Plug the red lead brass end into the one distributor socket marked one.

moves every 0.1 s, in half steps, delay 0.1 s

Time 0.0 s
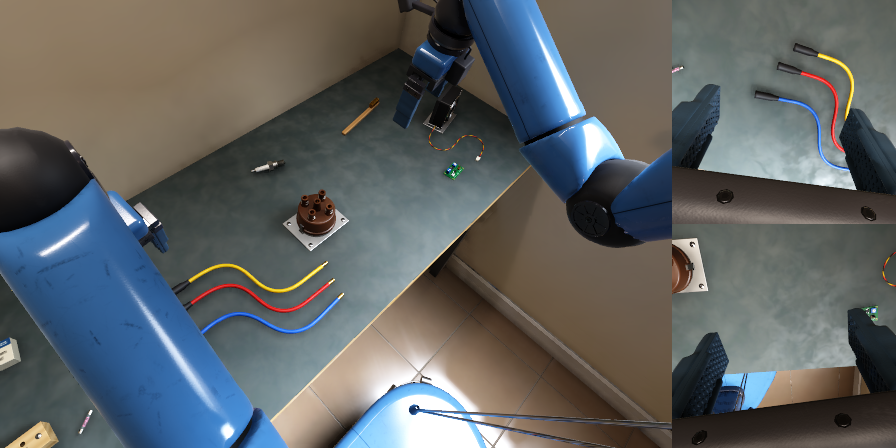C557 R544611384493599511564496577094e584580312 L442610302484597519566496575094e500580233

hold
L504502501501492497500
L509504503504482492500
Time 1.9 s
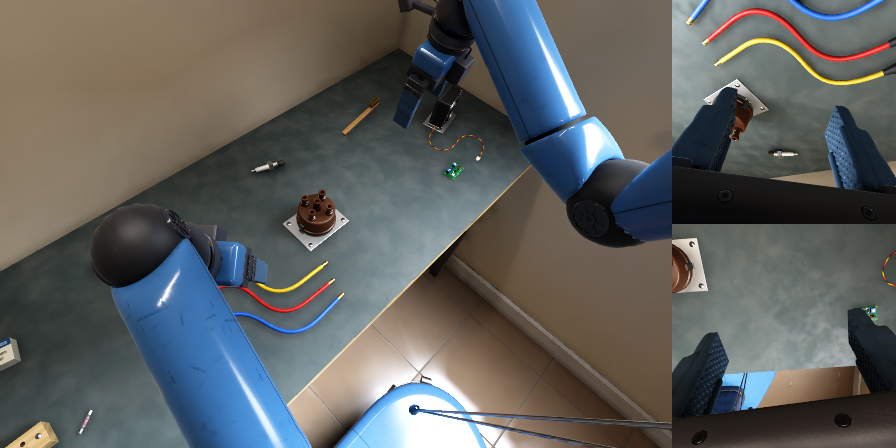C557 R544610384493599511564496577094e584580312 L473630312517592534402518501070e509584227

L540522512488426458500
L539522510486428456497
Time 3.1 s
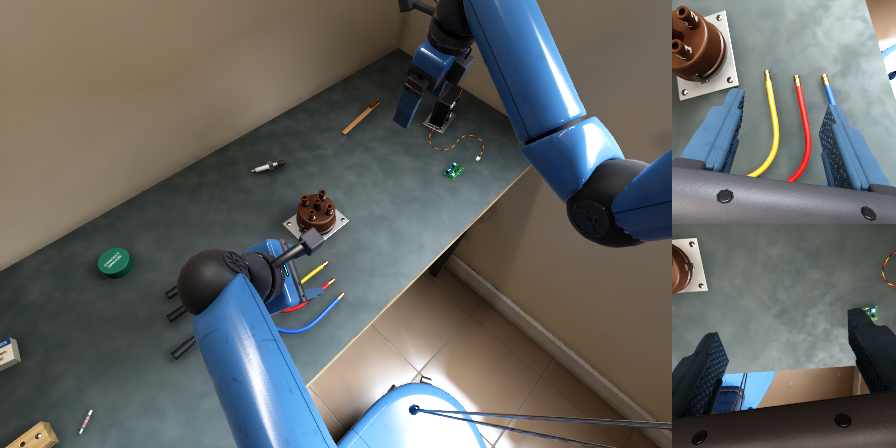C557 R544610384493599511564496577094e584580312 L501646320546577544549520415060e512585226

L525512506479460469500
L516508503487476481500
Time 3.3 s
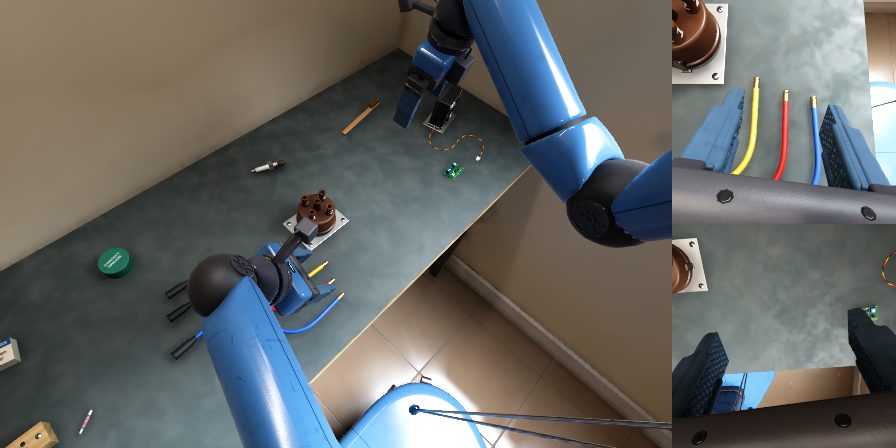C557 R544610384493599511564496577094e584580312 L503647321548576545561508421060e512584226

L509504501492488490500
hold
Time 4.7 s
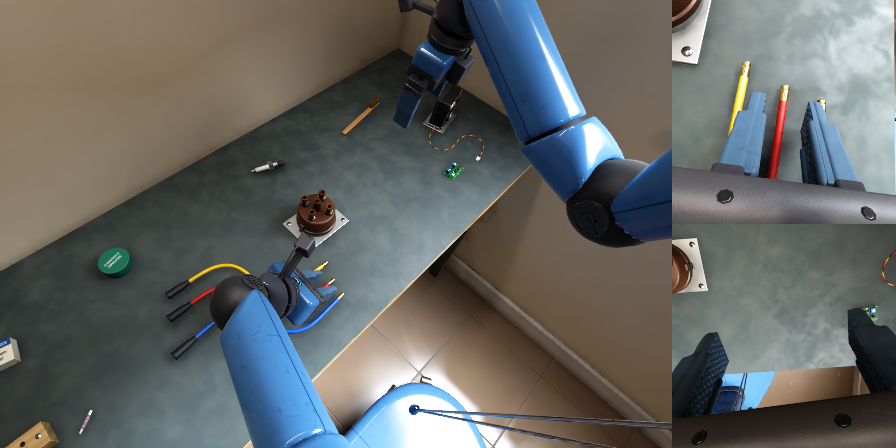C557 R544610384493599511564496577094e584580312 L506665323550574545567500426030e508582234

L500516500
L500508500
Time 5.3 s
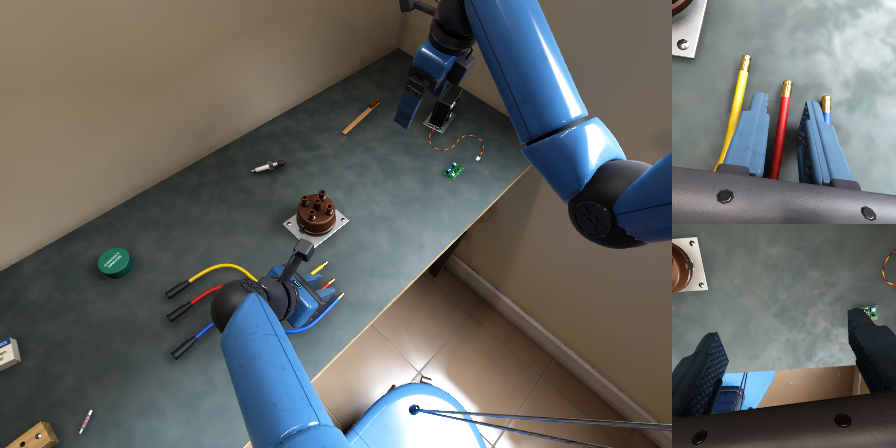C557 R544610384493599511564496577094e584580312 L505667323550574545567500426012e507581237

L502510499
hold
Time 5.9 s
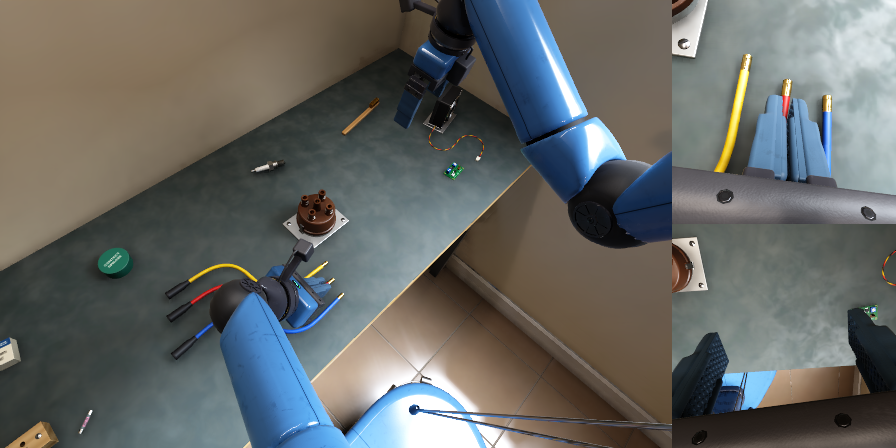C557 R544610384493599511564496577094e584580312 L505667323550574545567500426006e507581237

L503484501497500503500
L500458506492500509500
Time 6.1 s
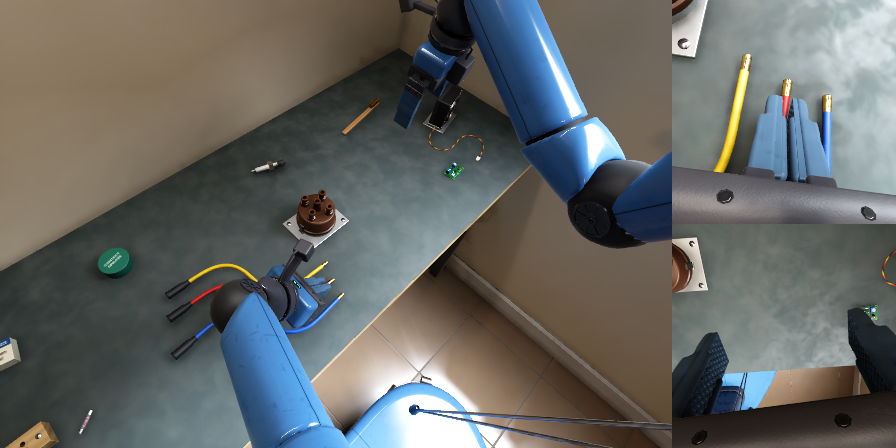C557 R544611384493599511564496577094e584580312 L506667323549575545567500426006e508582235

L498436507486500515500
L497426511478504524500
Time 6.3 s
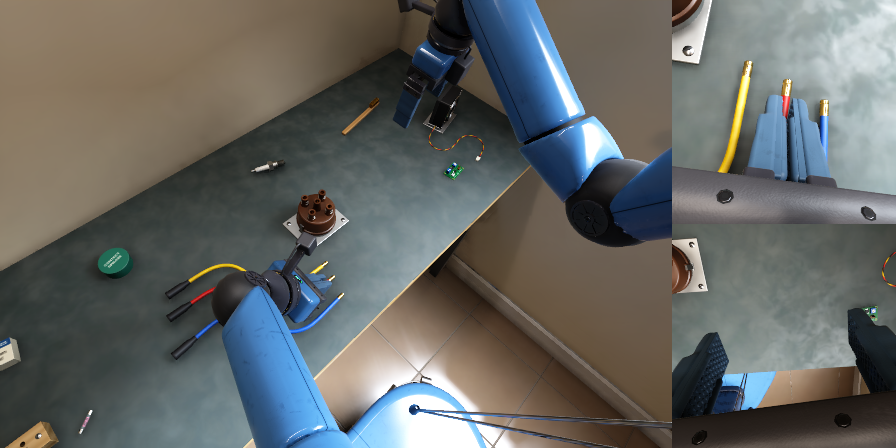C557 R543611385493599511564496577094e584580312 L505661324546578542567500426006e511583232

L496424520473508532500
L492434528473518534500
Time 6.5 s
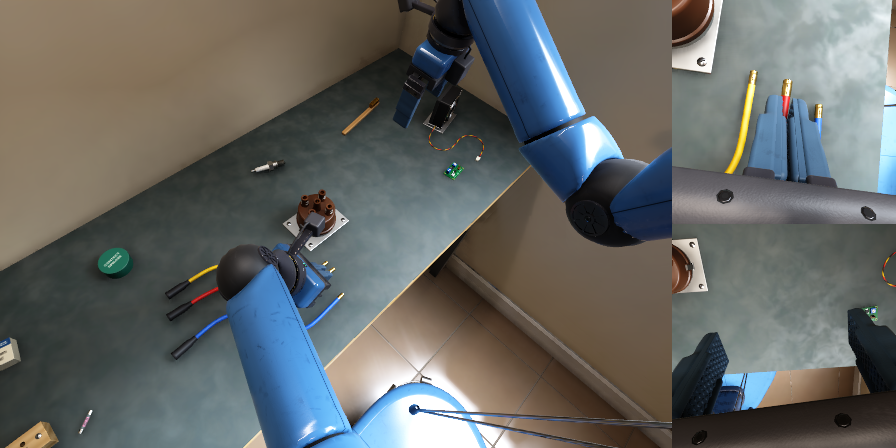C557 R544610384493599511564496577094e584580312 L505652325538586534566500425006e512582235

L489448531476528531500
L489458531478534530500
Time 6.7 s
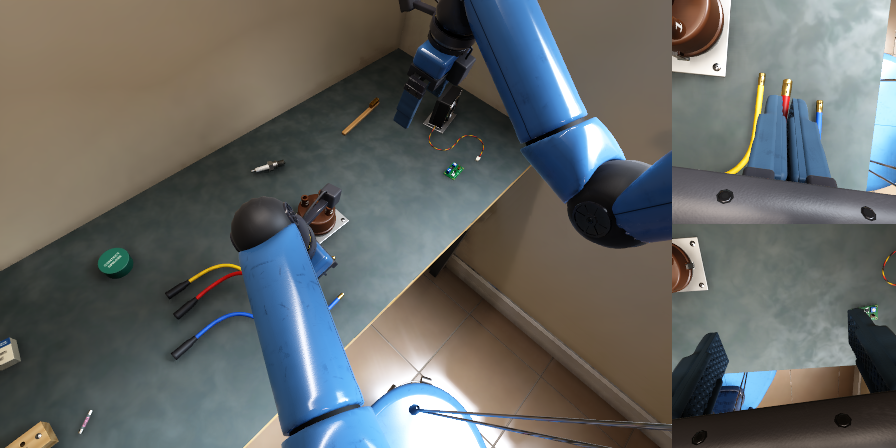C557 R544610384493599511564496577094e584580312 L504646328529593522559501420006e511580242

L491464530482536529500
L493468532487538530500
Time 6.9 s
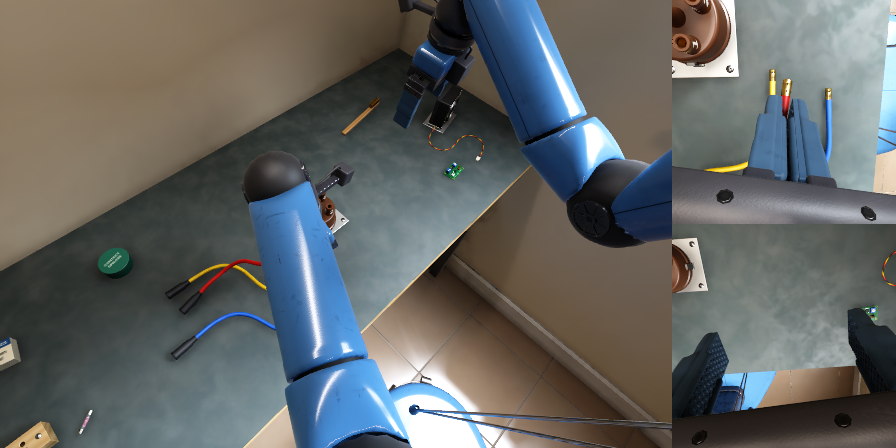C557 R544611385493599511564496577094e584580312 L503641332520597511548500412006e511576250

L493472530489538531500
L495474529492536532500
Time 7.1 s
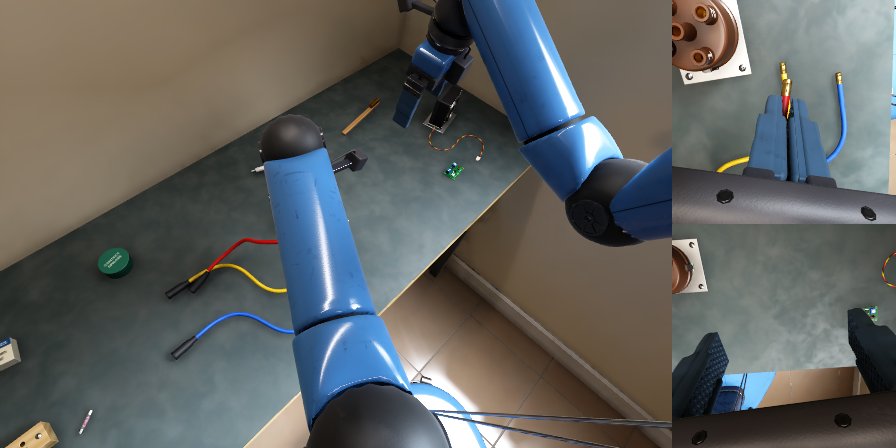C557 R543611385493599511564496577094e584580312 L502639334513599506538500407006e512574253

L495478531493536532500
L495484531494536533500
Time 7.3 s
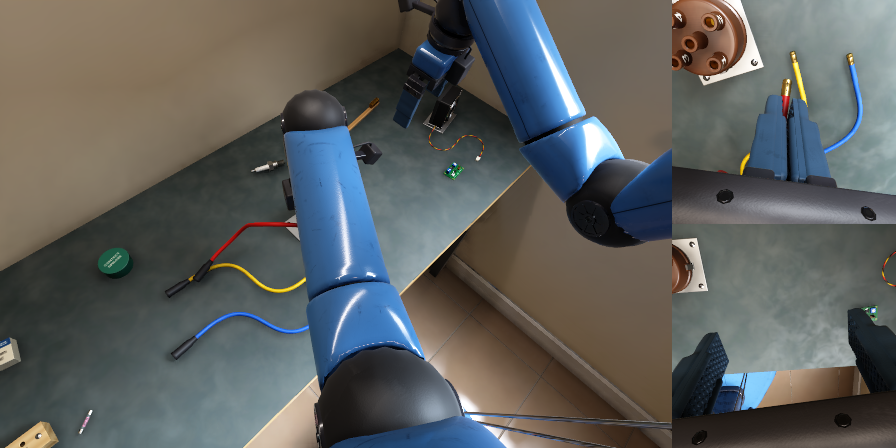C557 R544610384493599511564496577094e584580312 L501636338499600500521500402006e514570261

L495488531496538533500
L497490528500538532500
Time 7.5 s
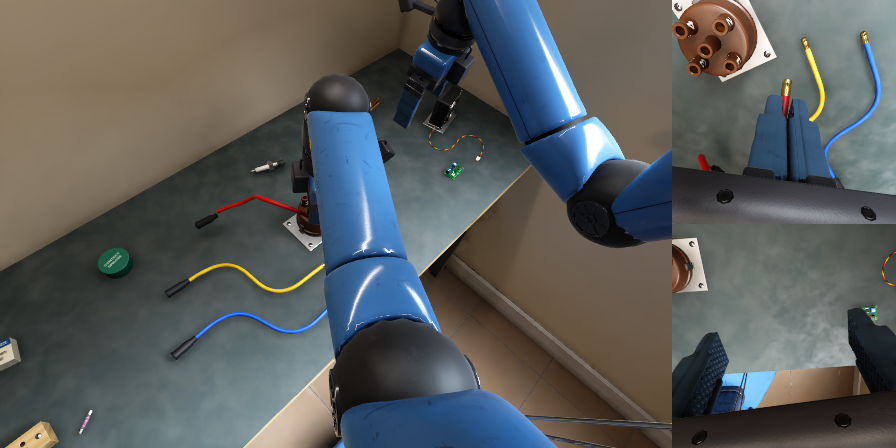C557 R544610384493599511564496577094e584580312 L501634342486599499507500400006e517567264

L498492526504536532500
L499496521507536534500
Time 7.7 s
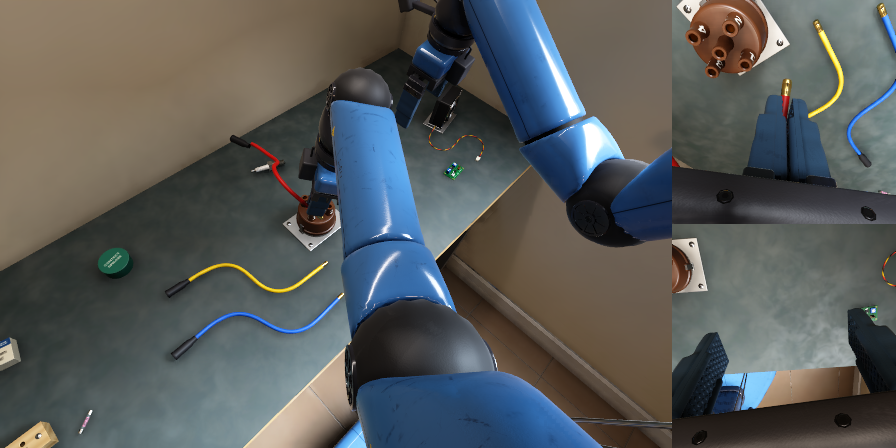C557 R544611385493599511564496577094e584580312 L500633345474597502492500400006e520567265

L499500521507538534500
L500502519510538530500
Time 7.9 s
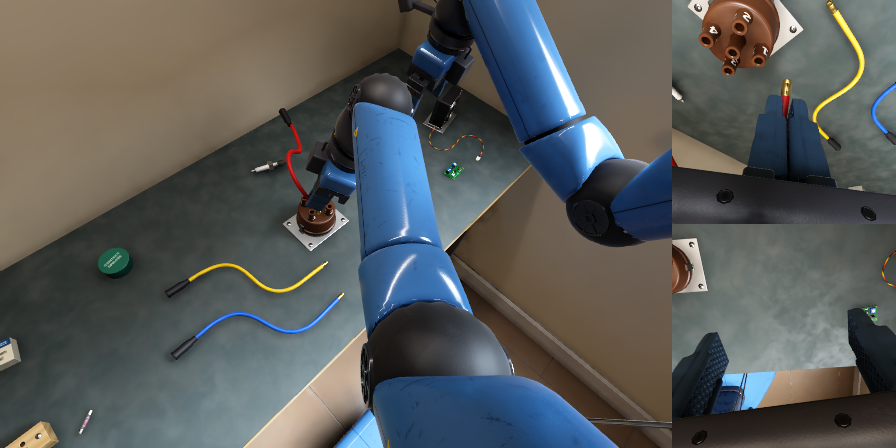C557 R544611385493599511564496577094e584580312 L500633348463592508478500402006e522568263

L499506517512536530500
L499510515514536529500
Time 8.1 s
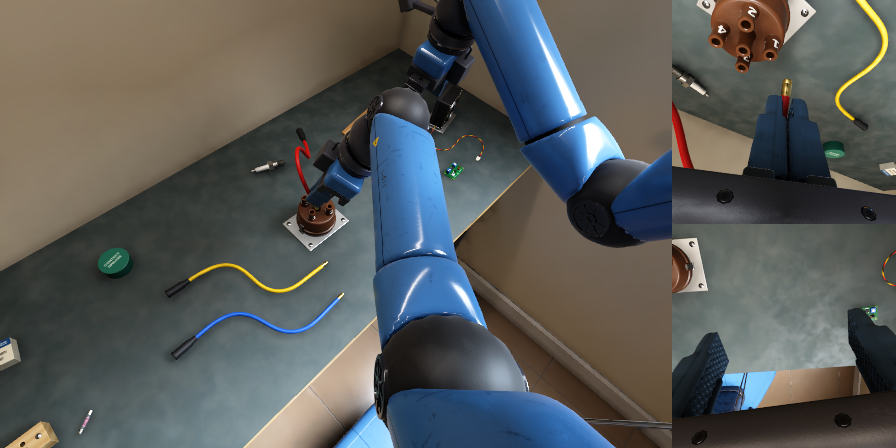C557 R544610384493599511564496577094e584580312 L500633350454587518464500407006e524571260

L502512512516536529500
L502512508517536526500
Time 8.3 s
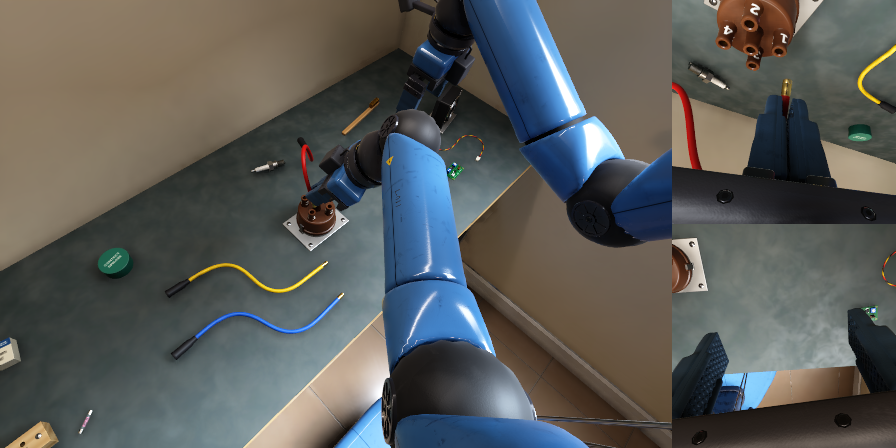C557 R544610385493599511564496577094e584580312 L500634351449582526454500411006e525572258

L501514504518532522500
L501516502516526516500
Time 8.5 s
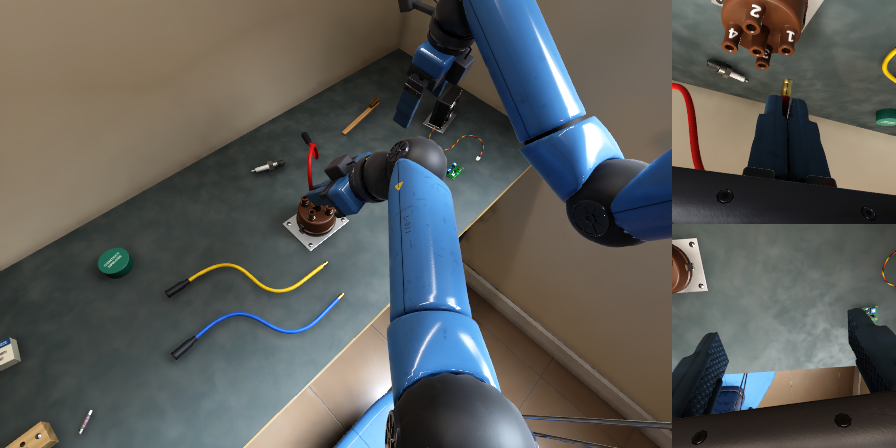C557 R544611385493599511564496577094e584580312 L500636353445573541440500420006e525577249

L501518502510522511500
L499516503506516506500
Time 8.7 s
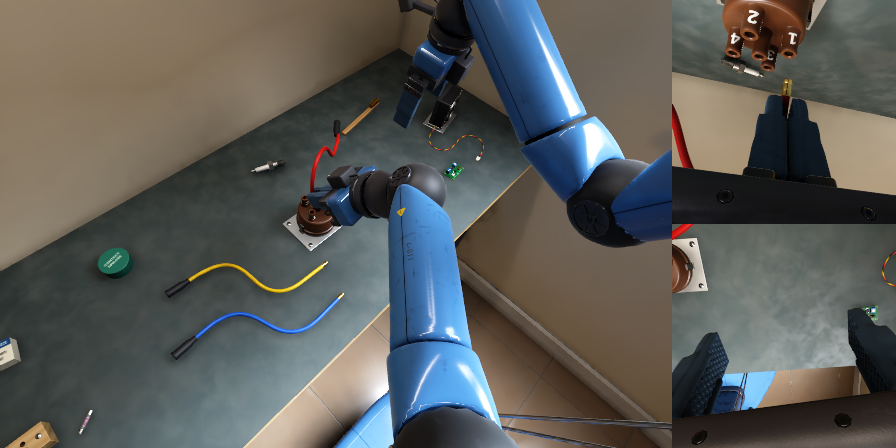C557 R544610384493599511564496577094e584580312 L500637353445569548434500425006e525578247

L498514501503508503500
L499510498
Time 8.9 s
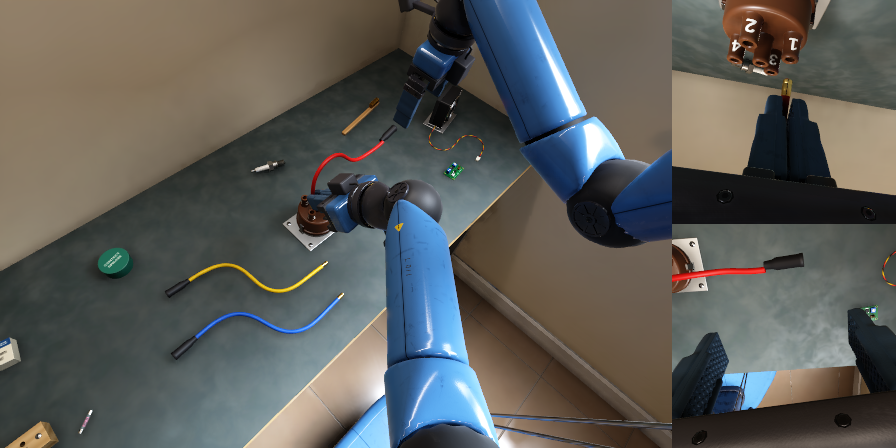C557 R544610384493599511564496577094e584580312 L500640353447566553429500429006e525579245

hold
hold
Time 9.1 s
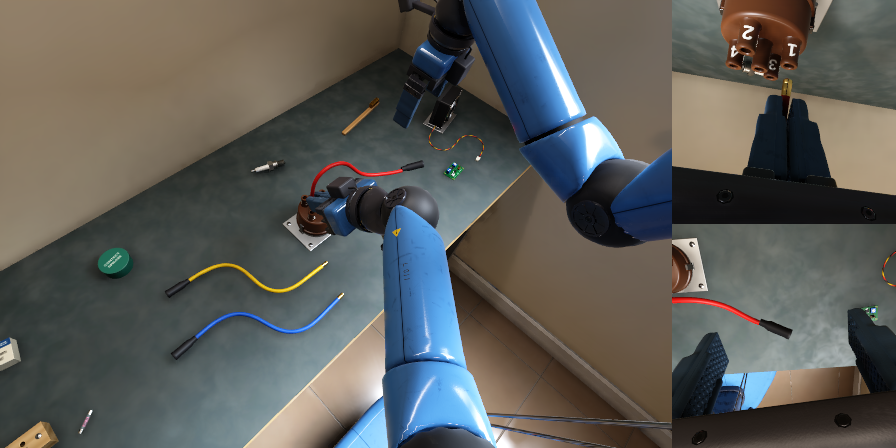C557 R544611385493599511564496577094e584580312 L500641353447565554429500430006e525579245

hold
hold
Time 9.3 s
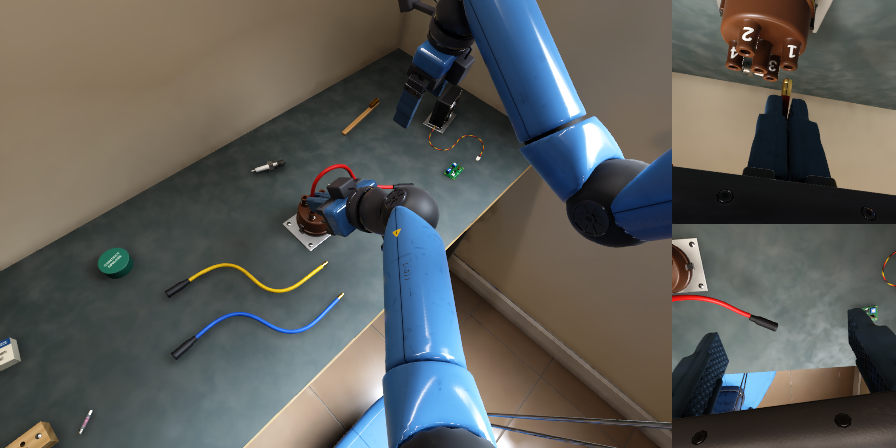C557 R544610385493599511564496577094e584580312 L500641353447565554429500430006e525579245

hold
hold
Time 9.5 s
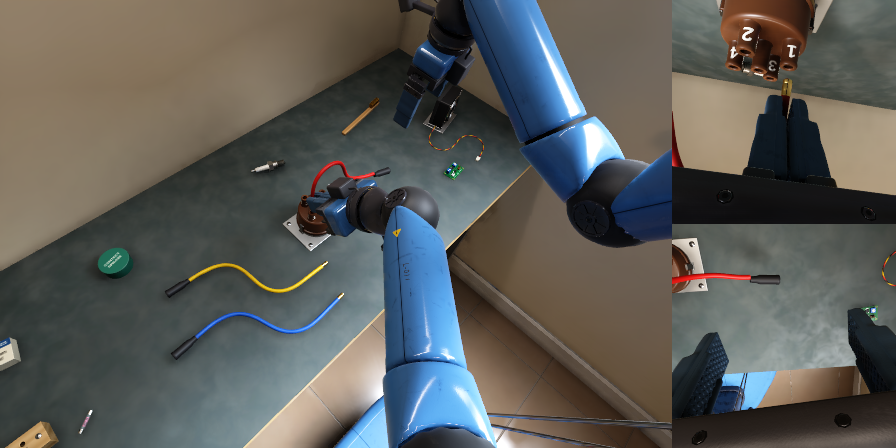C557 R544610384493599511564496577094e584580312 L500641353447565554429500430006e525579245

hold
hold
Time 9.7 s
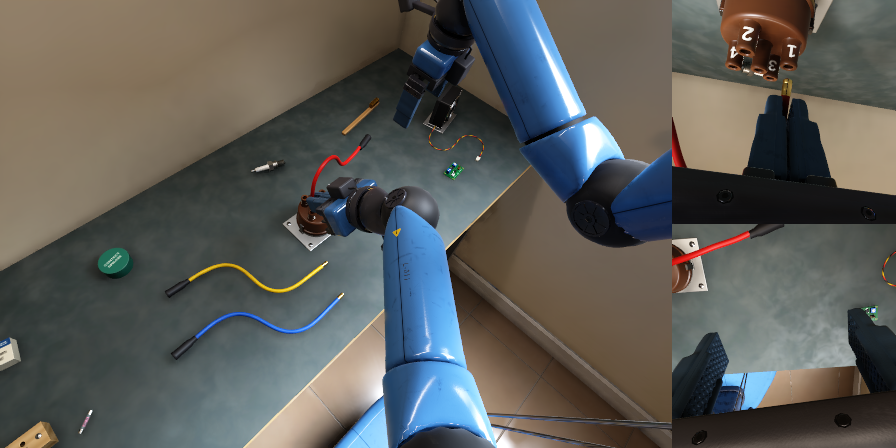C557 R544611385493599511564496577094e584580312 L500641353447565554429500430006e525579245

hold
hold
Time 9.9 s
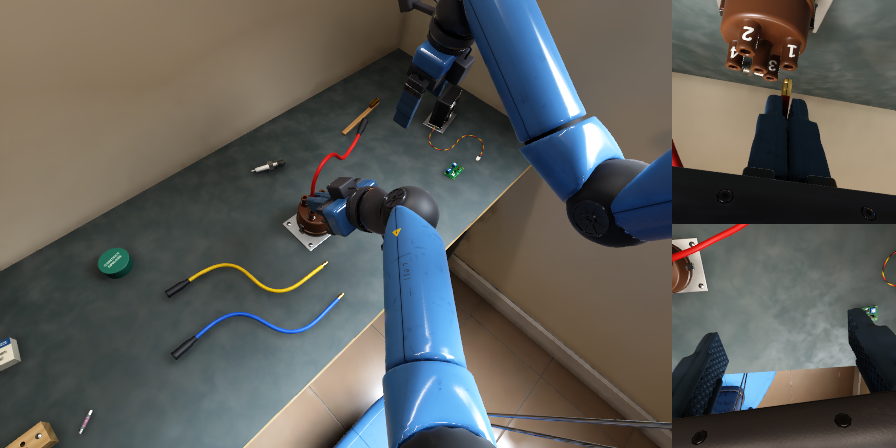C557 R544611385493599511564496577094e584580312 L500641353447565554429500430006e525579245

hold
hold
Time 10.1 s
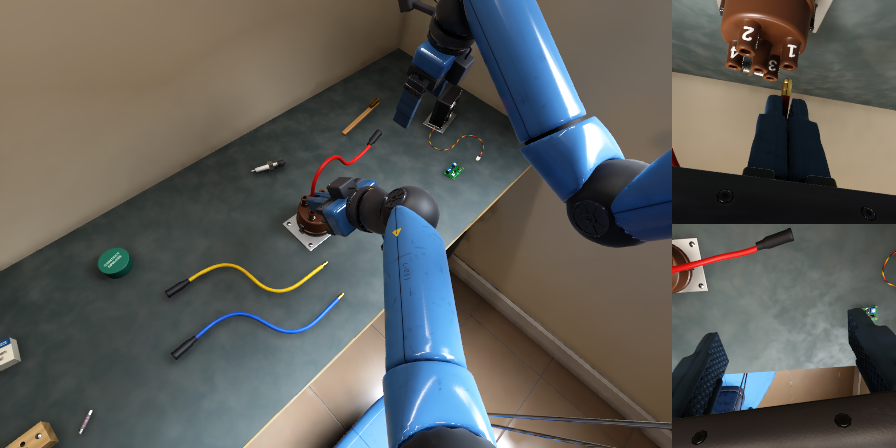C557 R544610384493599511564496577094e584580312 L500641353447565554429500430006e525579245

hold
hold
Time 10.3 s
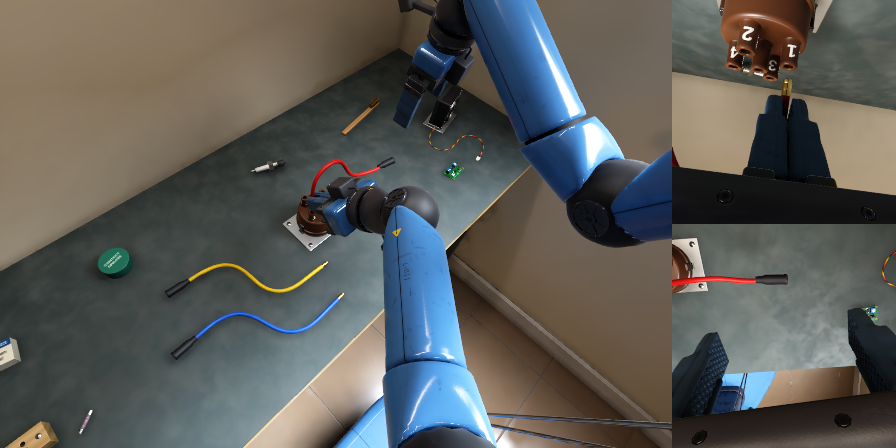C557 R544610384493599511564496577094e584580312 L500641353447565554429500430006e525579245

hold
hold
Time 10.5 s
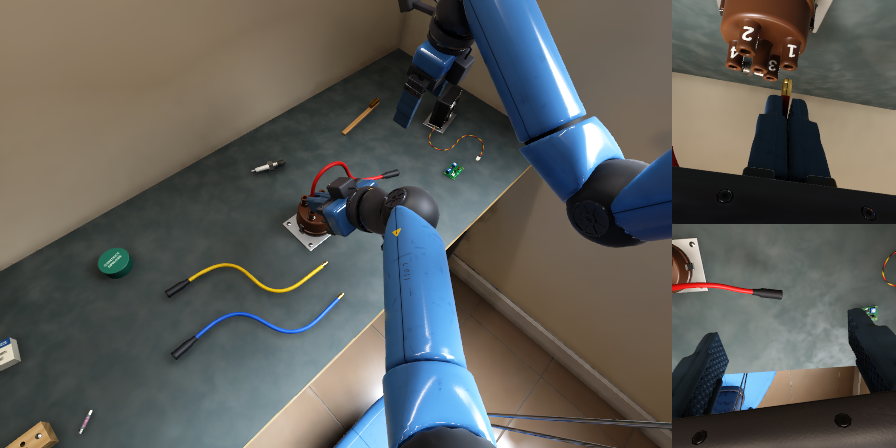C557 R544610385493599511564496577094e584580312 L500641353447565554429500430006e525579245

hold
hold
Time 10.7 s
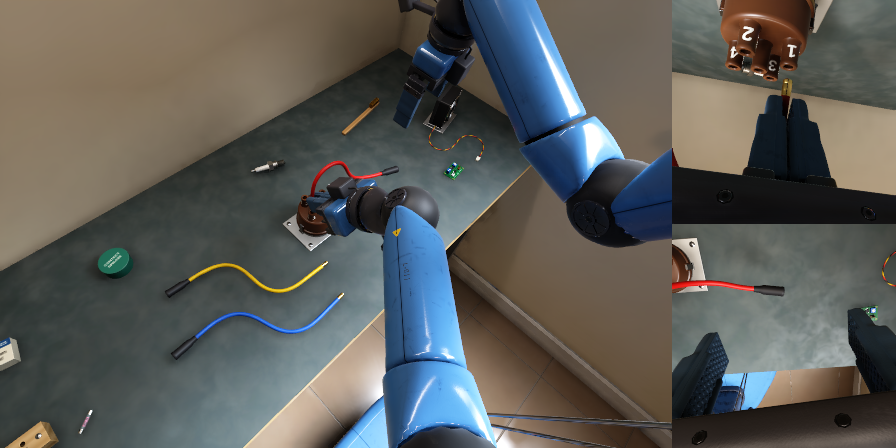C557 R544610384493599511564496577094e584580312 L500641353447565554429500430006e525579245

hold
hold
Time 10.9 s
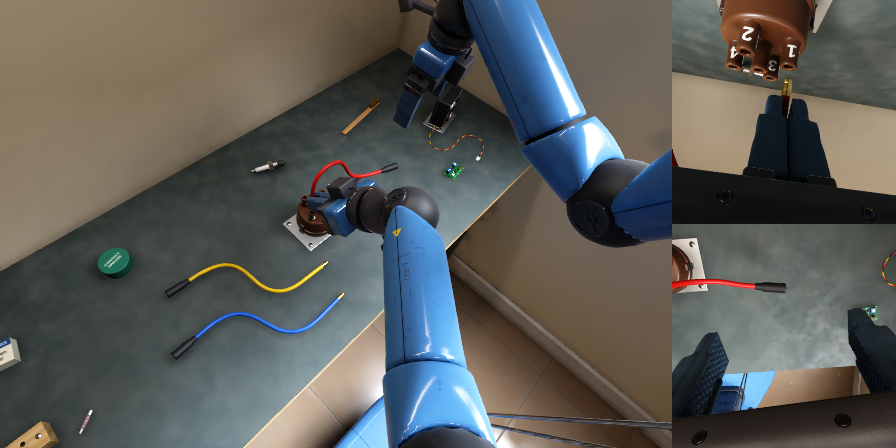C557 R544610384493599511564496577094e584580312 L500641353447565554429500430006e525579245

hold
hold
